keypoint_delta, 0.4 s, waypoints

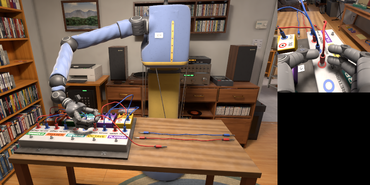R -235 432 779, 83 41 -38, -41 -1 -91, 18, tips 0 -22 159, 15 18 160, -15 19 161. Base. Camera 537, 0 33 95, 100 1 0

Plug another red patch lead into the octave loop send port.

R504497497502502506498502498t500500500i500501500m500501500 B500500500
